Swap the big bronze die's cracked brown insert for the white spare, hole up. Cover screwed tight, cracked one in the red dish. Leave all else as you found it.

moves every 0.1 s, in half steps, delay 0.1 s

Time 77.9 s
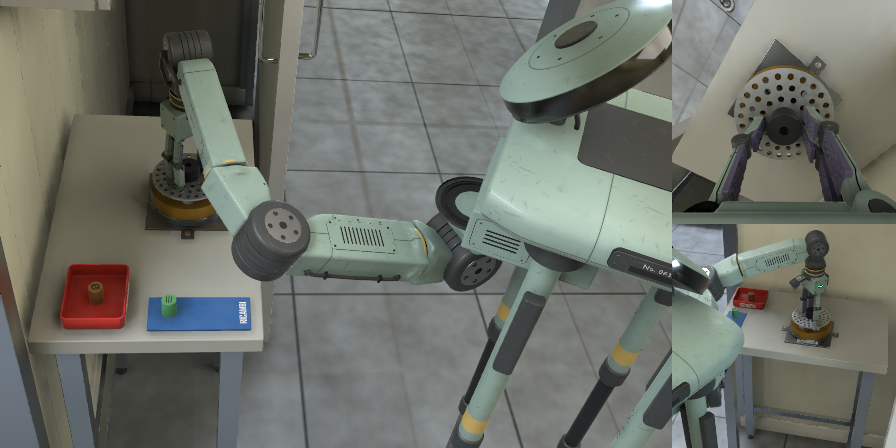C543 R462744536500600500428500431047e501711460

R500500500500462500500
R500500500500426500500
R500500500500398500500
R500500500500384500500
R500500500500380500500
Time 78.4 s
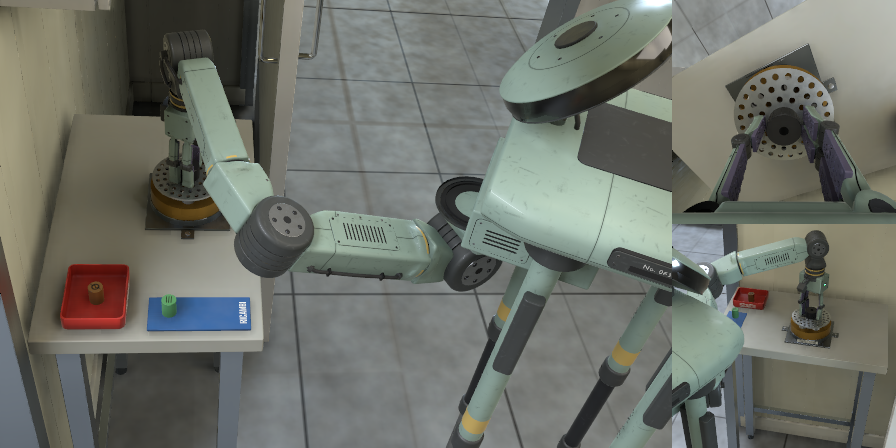C543 R462744536500600500478500402047e502708460

R500498500500380500500
R500498500500378500500e516464497
R500500500500378500500
R500500500501378502500e512478497
R500500500501380502500e504496498
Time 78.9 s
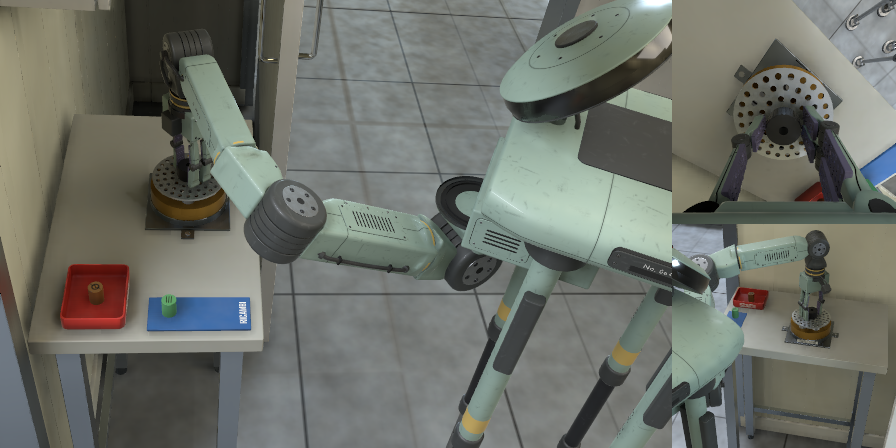C543 R462744537500600500578500438047e506700460

R500500500500380500500
R500500500502378499500e500500500
R500498500500378500500e499502498
R500500500500380500500e496508500
R500500500500378500500
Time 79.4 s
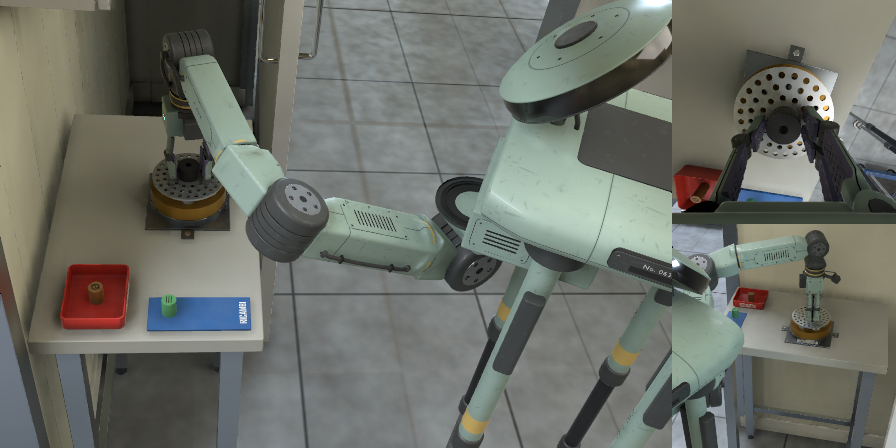C543 R461744536500600500590500543047e507699460

R500502500500380500500e501502497
R500500500500380500500e500500500
R500500500500380500500e500502500
R500500500500380500500e502498499
R500500500500380500500e499504498
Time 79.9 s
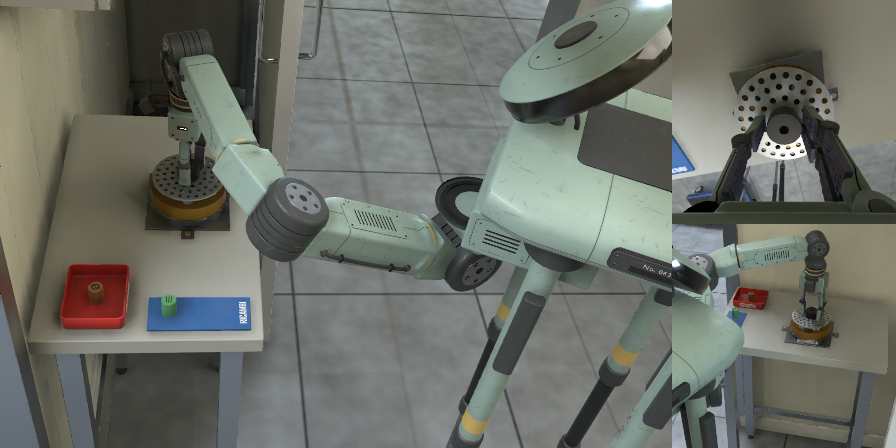C543 R462744536500600500502500600047e507699460

R500500500500388500500e497504499
R500500500500406500478
R500500500500444500500
hold
hold
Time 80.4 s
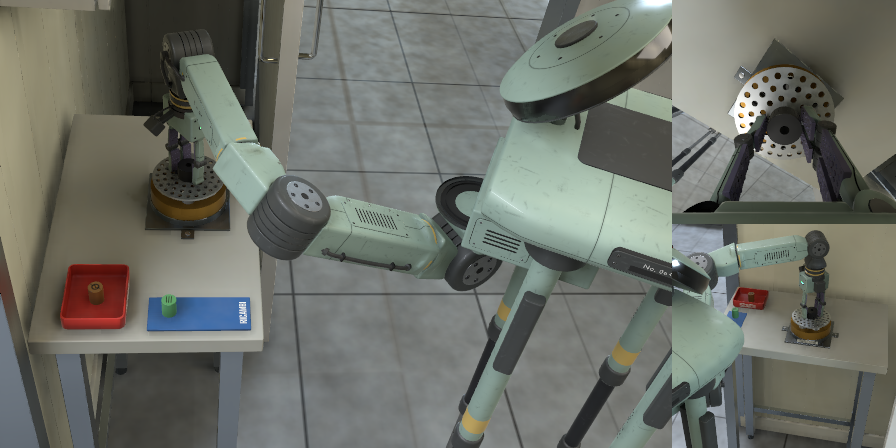C543 R462744536500600500431500572039e507698460

hold
hold
hold
hold
hold
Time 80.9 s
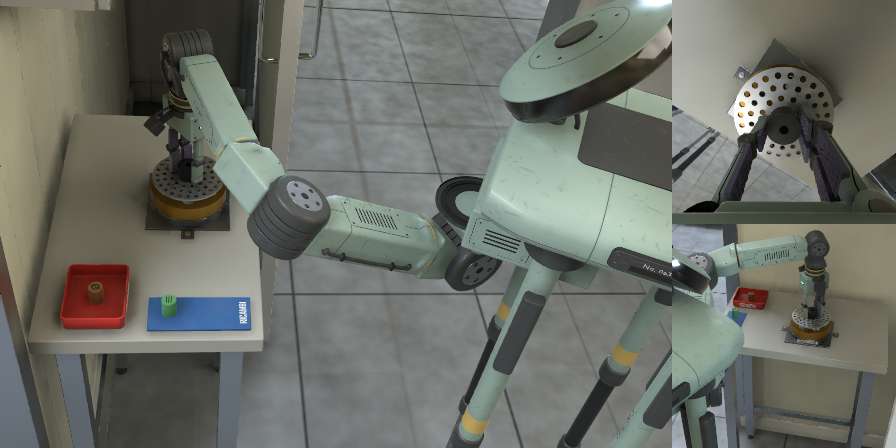C543 R461744537500600500431500572037e507698460

hold
R502500499500536500500
R502500499500576500500
R502500499500604500500
R502500499500614500500
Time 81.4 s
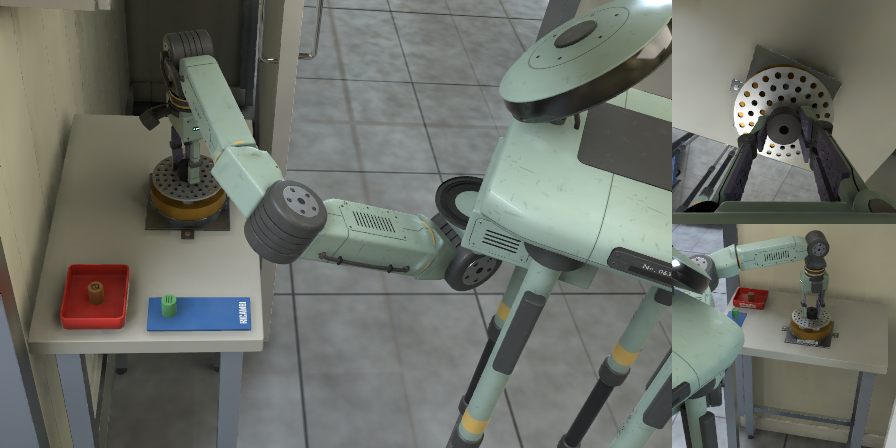C543 R462744537500600500461500592037e506700460

R502500499500620500500
R502500499500622500500
R502500499500622500500
R500500500500620500500e493516503
R500500500500624500500e497504503
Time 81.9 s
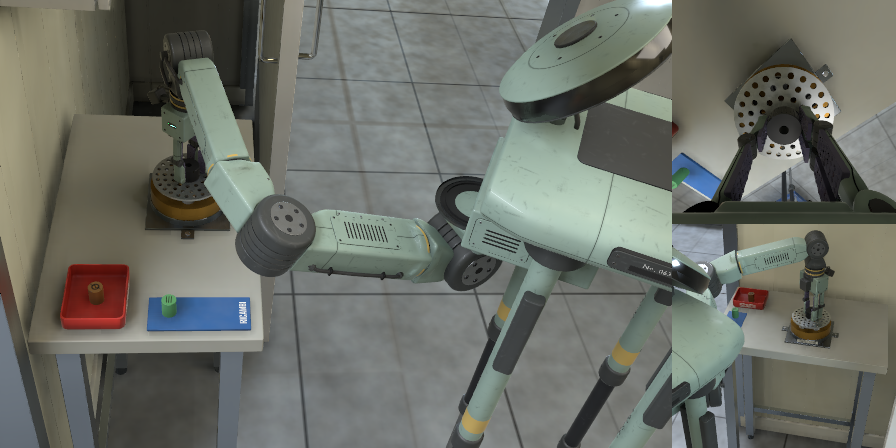C543 R461744536500600500565500576037e503707460

R502500499500620500500
R502500499498622501500e503492501
R503500501498622501500
R503500501500622500500e498506501
R503500501500620500500e502496499
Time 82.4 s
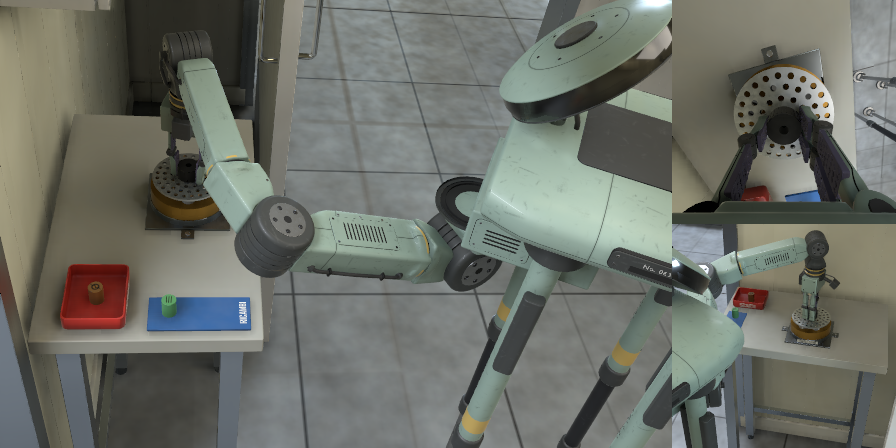C543 R461744536500600500597500475037e503708460

R503500501500622500500
R503500501500624500500e499504498
R503500501500624500500e504492498
R503500501500622500500
R502500499500620500500e503498497
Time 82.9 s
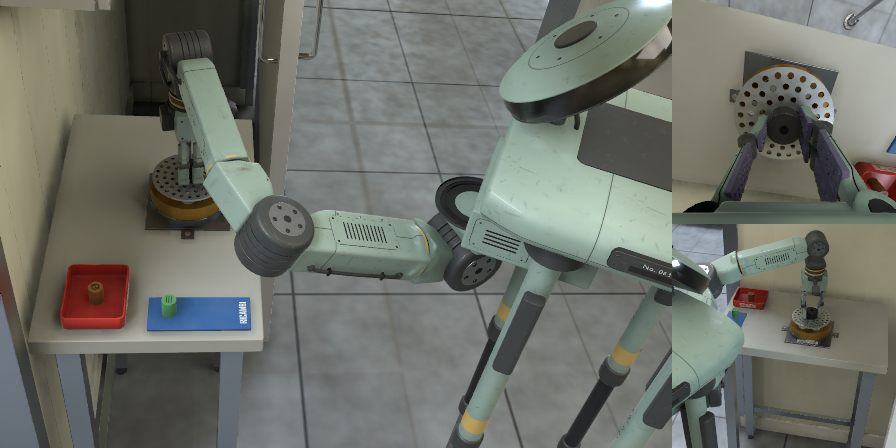C543 R461745536500600500519500402037e503708460

R502500499500618500500e503496497
R502500499500608500500
R502500499500590500500
R502500499500552500500
R502500499500520500500
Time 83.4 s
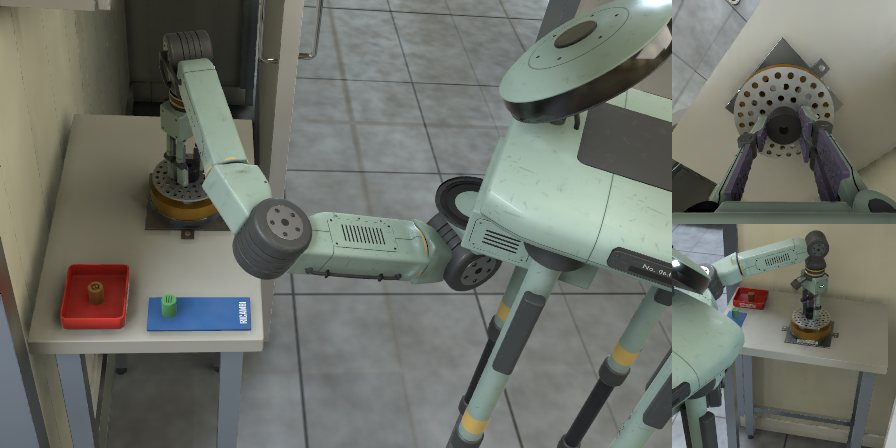C543 R461745537500600500431500428037e502710460

hold
hold
R502500499500500500510
hold
hold
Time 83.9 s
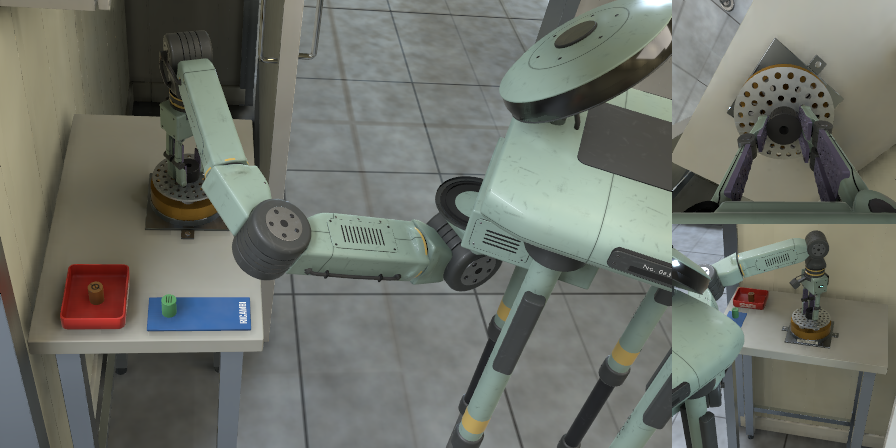C543 R461745537500600500428500431038e502710460

hold
R500500500500492500500
R500500500500460500500
R500500500500426500500
R500500500500400500500
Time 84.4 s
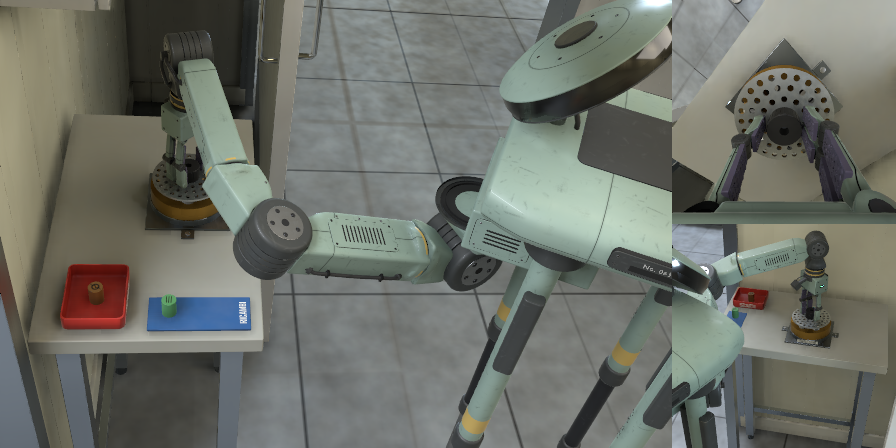C543 R462745536500600500442500418047e502710460

R500500500500384500500
R500498500500380500500
R500500500502380499500e516466497
R500500500500380500500
R500500500500380500500
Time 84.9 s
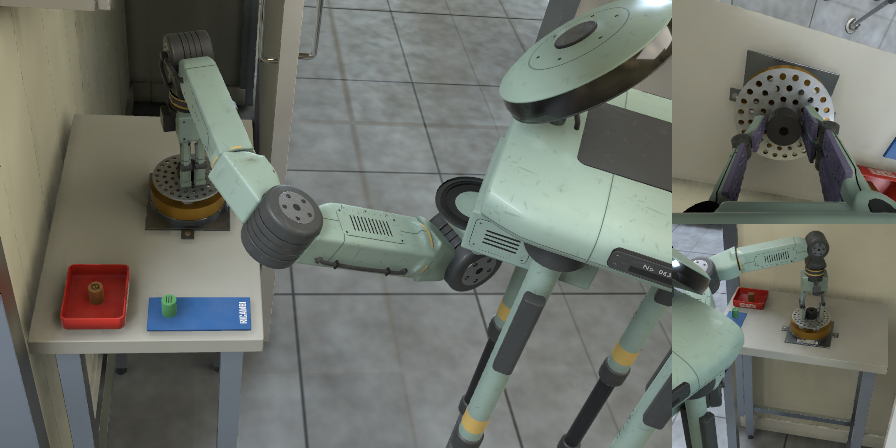C543 R462745536500600500543500410047e505702460

R500498500500376500500e505490498
R499500498500378500500e501498497
R500500500500380500500e496508500
R500500500500378500500
R500500500500380500500e500502500
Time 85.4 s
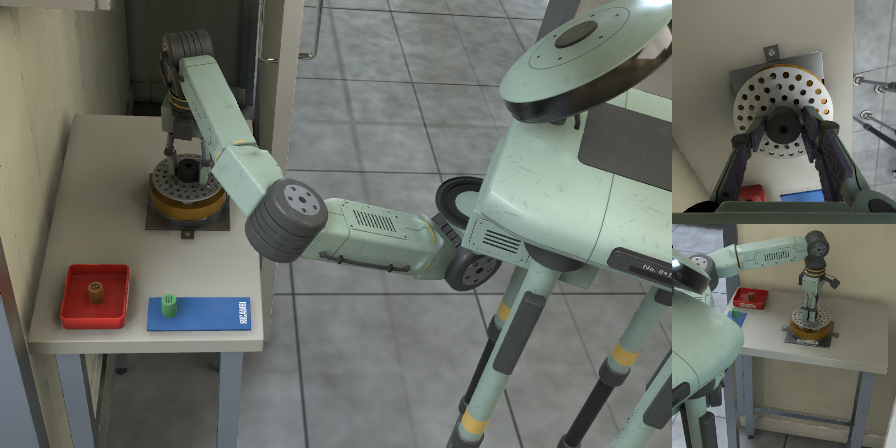C543 R462745536500600500600500501047e506699460

R500500500500380500500e500500500
R501500502500380500500e497506499
R500500500500380500500e500500500
R500500500500378500500e500498500
R500500500500376500500e500500500
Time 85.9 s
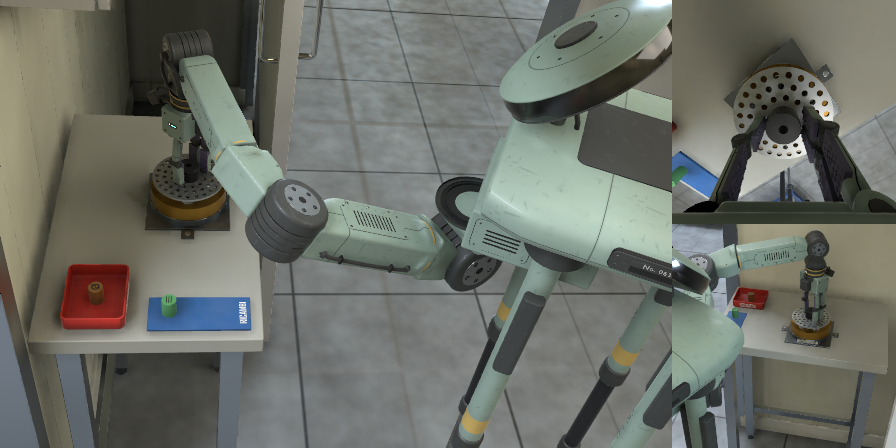C543 R462745536500600500543500590047e506699460

R500500500500380500500e500500500
R500502500500382500500e498504501
R500500500500388500500
R500500500500408500478e503494501
R500498500500446500500
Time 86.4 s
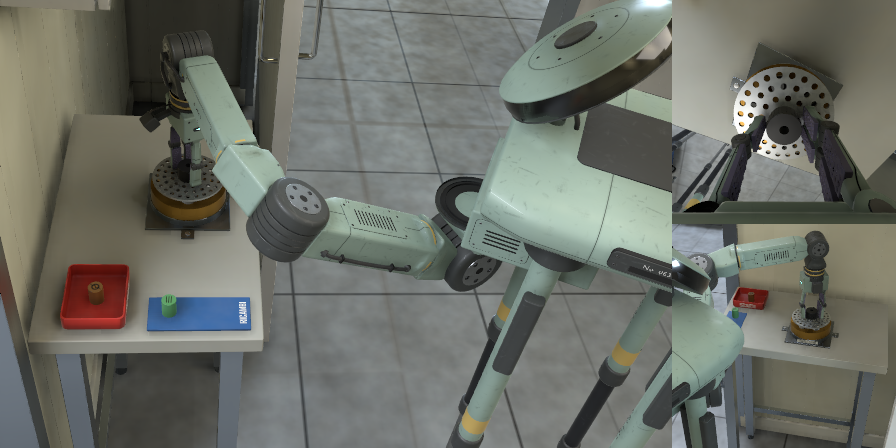C543 R462745536500600500442500582047e507699460

R500500500
hold
hold
hold
hold
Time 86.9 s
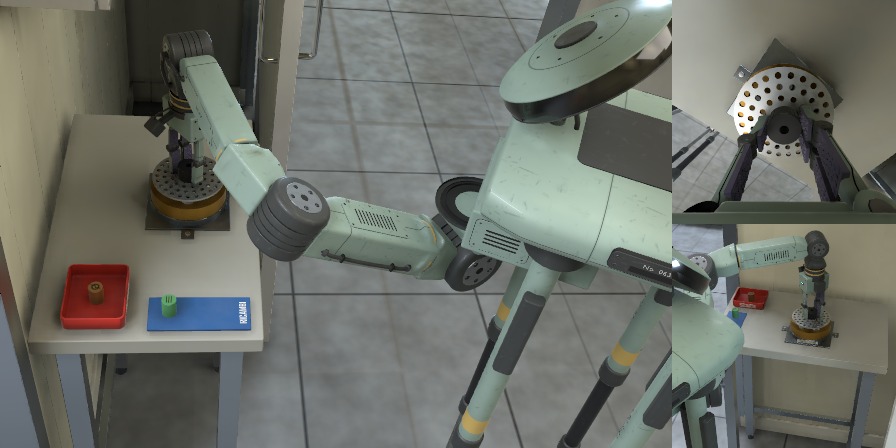C543 R462745537500600500430500572037e507698460

hold
hold
hold
R502500499500526500500
R502500499500556500500
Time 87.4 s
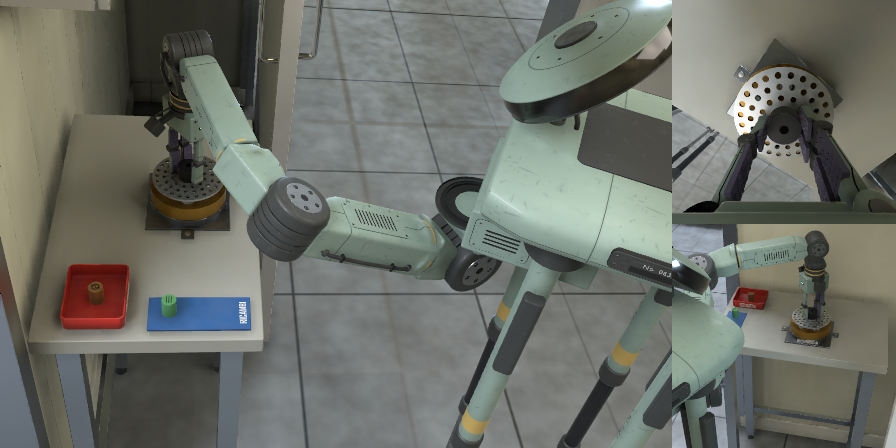C543 R462745537500600500432500573037e507698460

R502500499500588500500
R502500499500610500500
R502500499500620500500
R500500500498622501500
R500500500498624501500e485534505
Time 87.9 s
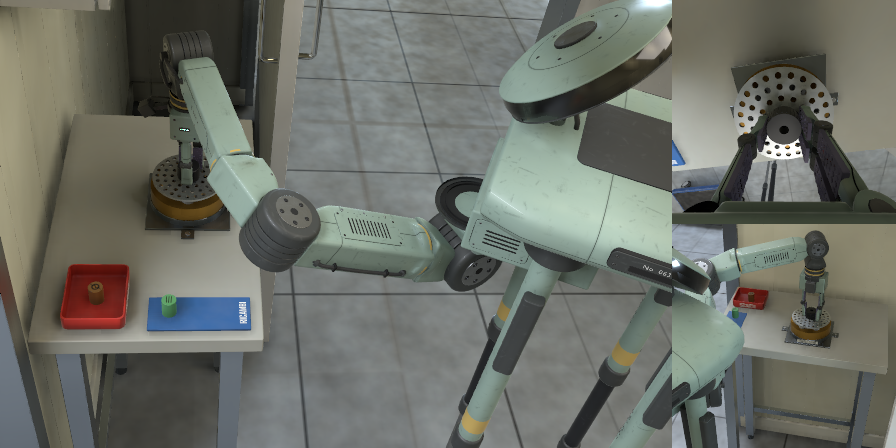C543 R462745536500600500514500599037e504704459

R500500500498624501500e493516503
R500500500500624500500e500500500
R500500500500622500500
R502500499500622500500e500500500
R503500501500620500500e502496499
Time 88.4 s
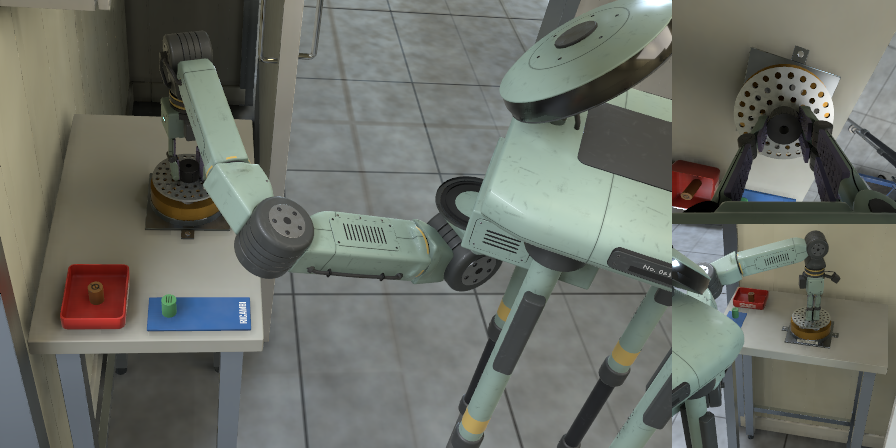C543 R461745536500600500596500529037e502708460

R503500501500620500500
R503500501500620500500e502496499
R503500501501622502500
R503500501501616502500e497508499
R503500501501600502500e504492498
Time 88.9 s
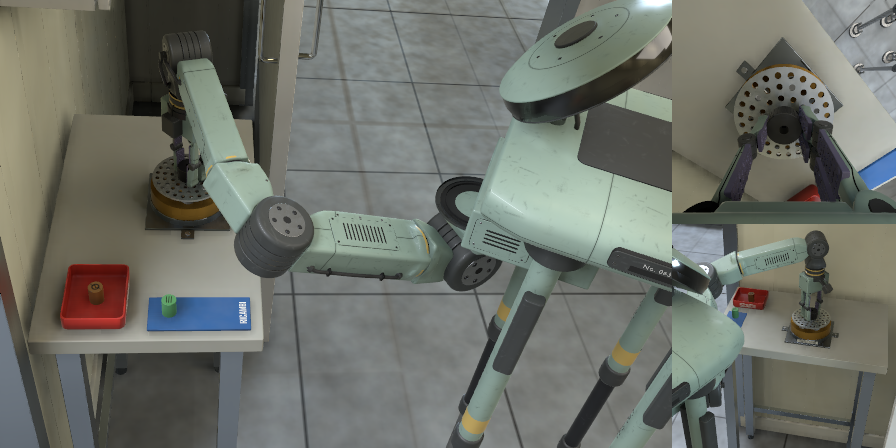C543 R461745536500600500569500428037e502708460

R503500501500578500500
R503500501500554500500
R503500501500538500500
R503500501500532500500
R503500501500530500500
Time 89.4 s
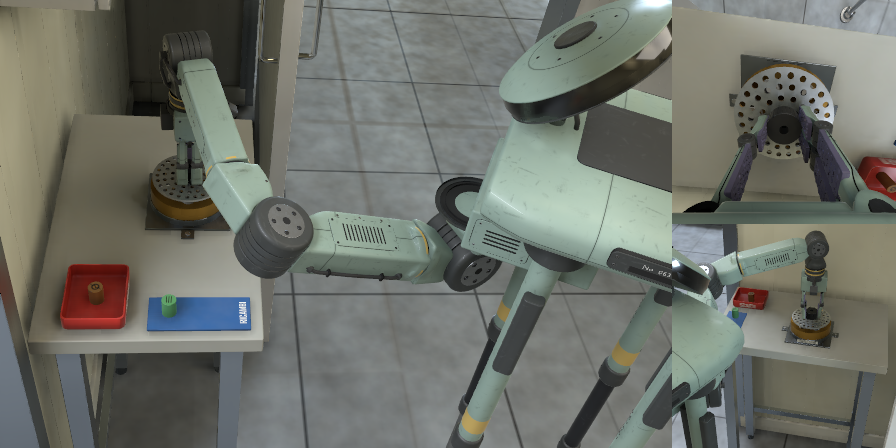C543 R461745536500600500519500402037e502709460

R502500499500530500500
R502500499500530500500
R502500499500530500500e501498497
R503500501500530500500e507486495
R503500501500530500500e509478496
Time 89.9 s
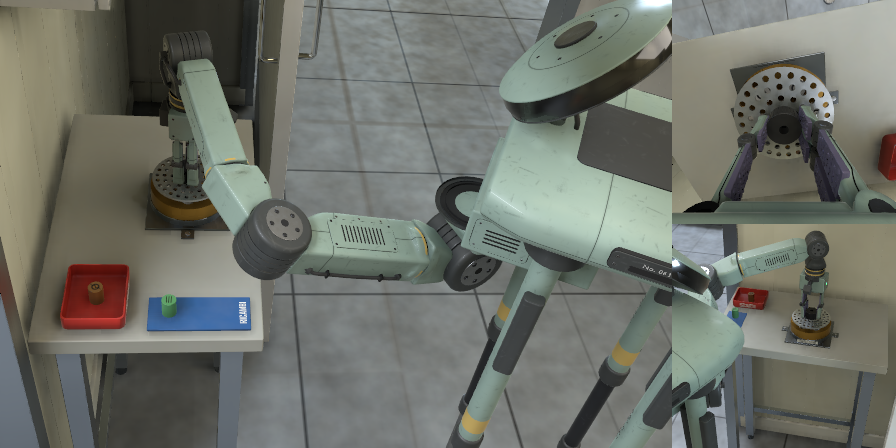C543 R461745536500600500491500400037e502710460

R502500499500528500500
R504500498500528500500
R504500498500530500500
R502500499500530500500
R502500499500530500500
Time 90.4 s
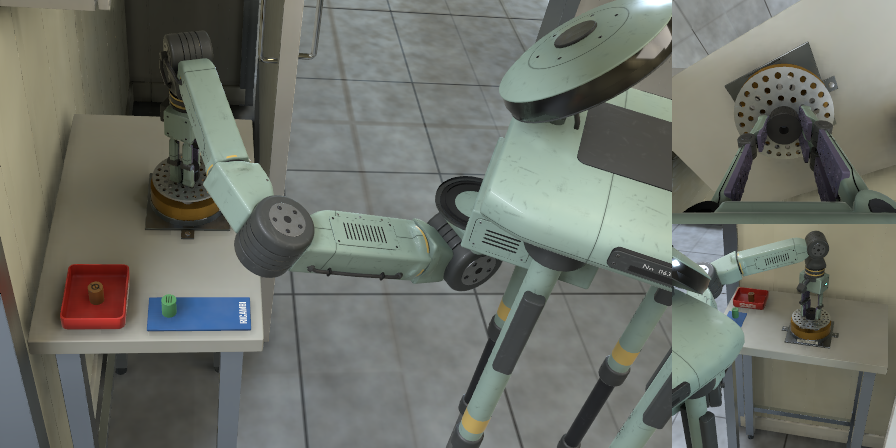C543 R461745537500600500464500407037e503708460

R502500499500528500500
R504500498500528500500
R500500500500500500500
hold
hold
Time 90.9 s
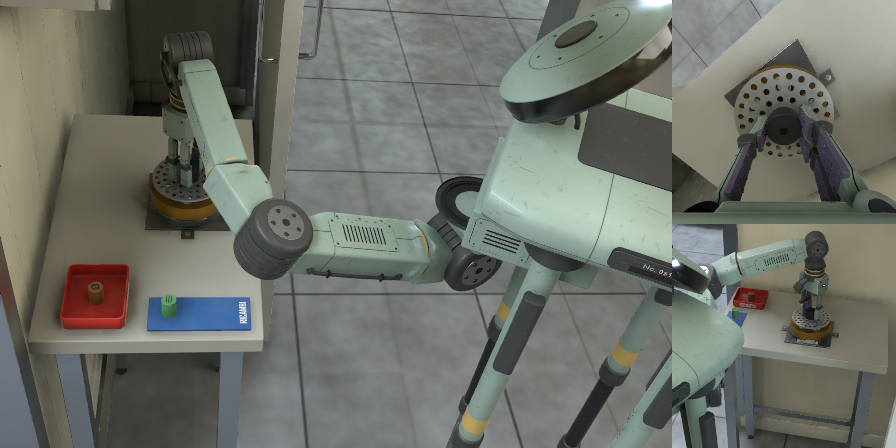C543 R461745536500600500453500412037e502709460

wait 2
R500500500500502500500
R500500500500510500500
R500500500500520500500
R500500500500520500500
R500500500500514500500
hold
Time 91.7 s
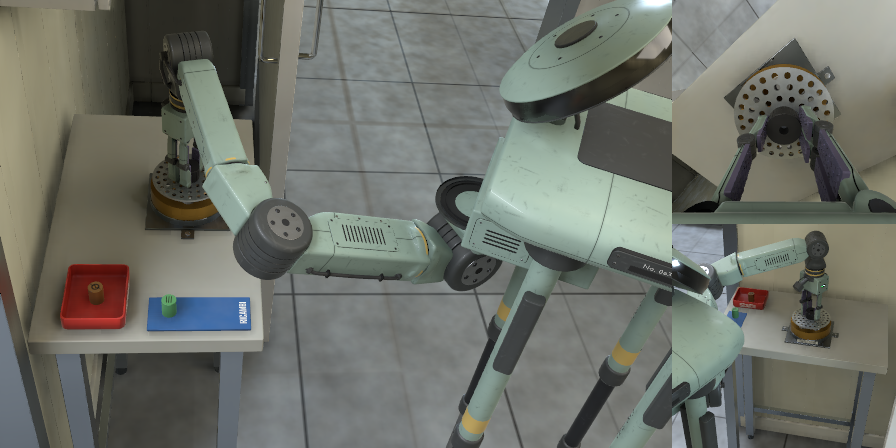C543 R461745537500600500449500414038e502709460

hold
R500500500500508500514
hold
hold
hold
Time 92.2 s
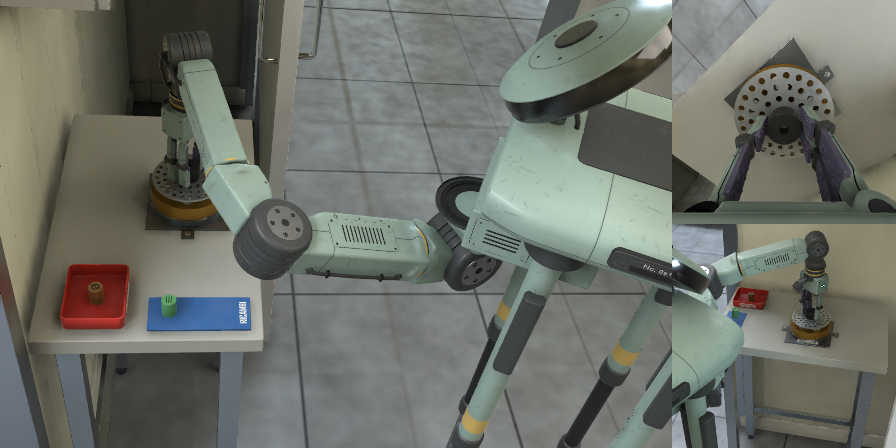C543 R461745537500600500446500416044e502710460

hold
hold
hold
hold
R500478500500500500528
R504456498501498502540
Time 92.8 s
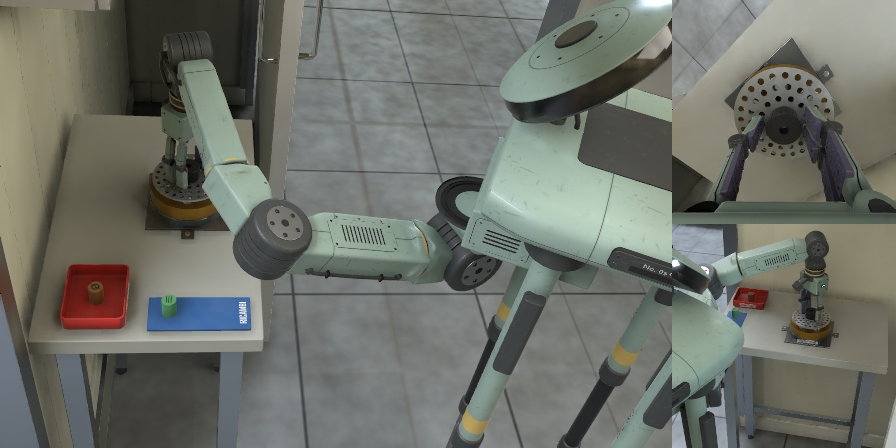C543 R461745536500600500445500417052e502710460

R521438493505488511540
R539436485510478522540
R556450478515470530540
R562470477518468531540
R552484479516472526539
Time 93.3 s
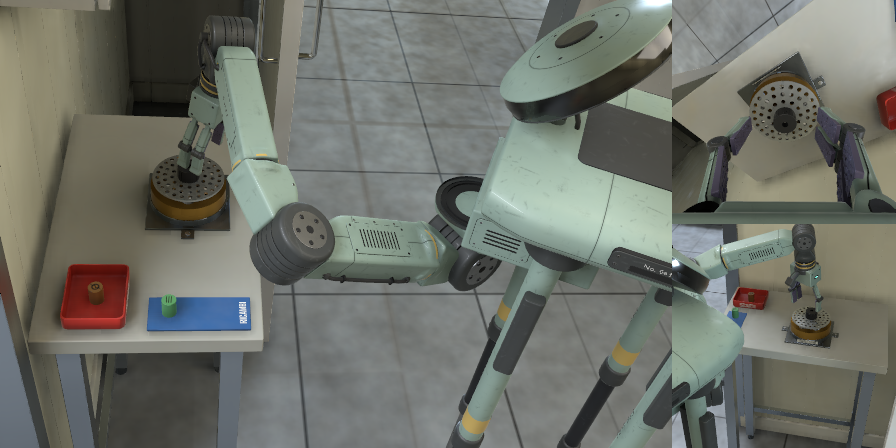C543 R470730533482598507460499408085e509702451

R537488486512480519500
R517494495508490508500
hold
hold
hold
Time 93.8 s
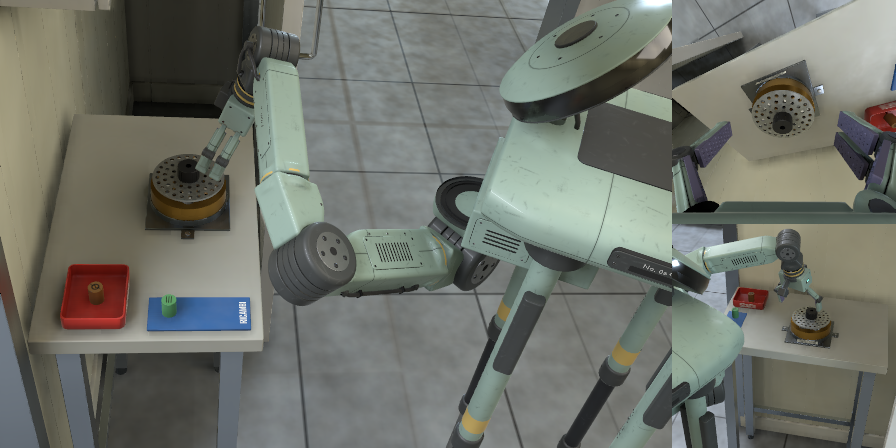C543 R477728531469594512472503404120e516701441

hold
hold
hold
hold
hold
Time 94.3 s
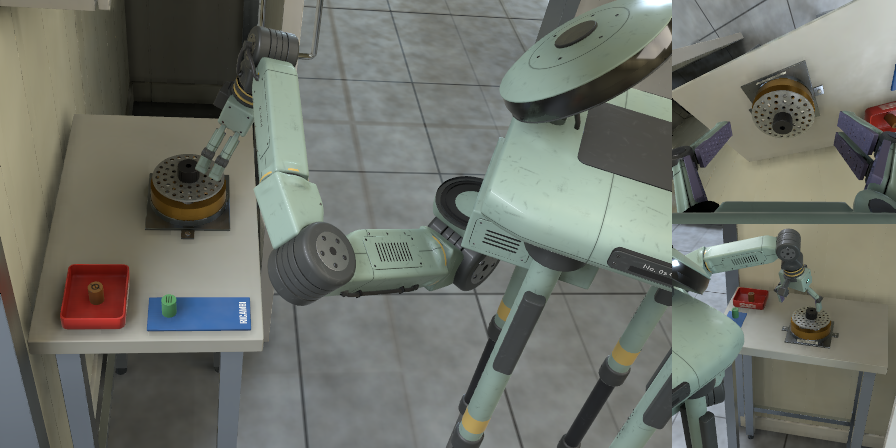C543 R477728531470595511472503404120e516701441

hold
hold
hold
hold
hold
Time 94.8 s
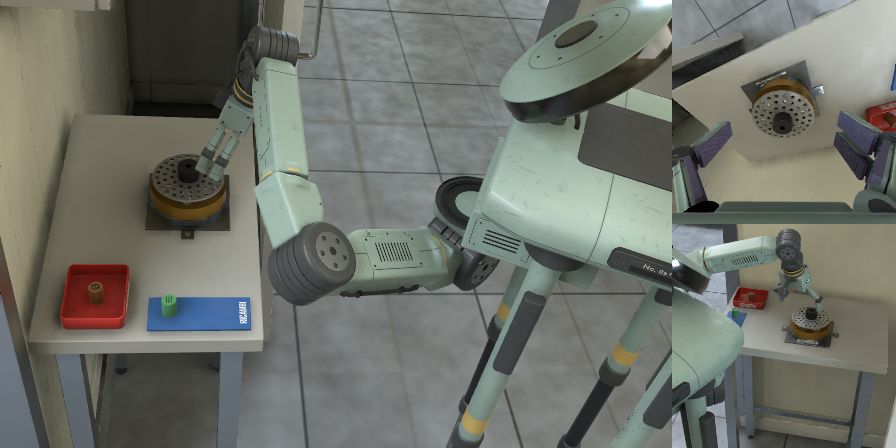C543 R477728531470595511472503404120e516701441

done
